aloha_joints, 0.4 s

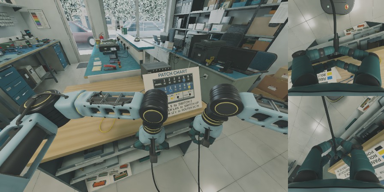R joints 100 66 -87 133 95 -97 7, 369 -220 972, 10 -6 -99, 50 87 0, 0, tips 18 -3 132, 19 7 132, -19 9 131, -19 -9 131. L joints 93 15 -82 114 94 -98 9, 332 -19 970, 5 0 -100, 0 100 0, 5, tips 19 11 108, 19 -11 108, -19 -6 107, -19 6 107. Torso joints 642. Base. Camera 140 2 1357, 80 2 -60, 2 -100 0
[1.631, 0.269, -1.429, 1.996, 1.636, -1.702, 0.160, 0.05, 0.019, 0.011, 0.108, 0.019, -0.011, 0.108, -0.019, -0.006, 0.107, -0.019, 0.006, 0.107, 1.744, 1.156, -1.525, 2.321, 1.650, -1.685, 0.115, 0.00, 0.018, -0.003, 0.132, 0.019, 0.007, 0.132, -0.019, 0.009, 0.131, -0.019, -0.009, 0.131, 0.642, 0.000, 0.000, 0.000]

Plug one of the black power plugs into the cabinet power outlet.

[1.631, 0.268, -1.430, 1.993, 1.636, -1.702, 0.159, 0.00, 0.019, 0.008, 0.106, 0.019, -0.006, 0.105, -0.019, -0.003, 0.105, -0.019, 0.003, 0.105, 1.744, 1.157, -1.525, 2.320, 1.650, -1.685, 0.113, 0.00, 0.018, 0.015, 0.122, 0.019, -0.020, 0.116, -0.019, -0.014, 0.118, -0.019, 0.014, 0.118, 0.642, -0.004, -0.106, 0.109]
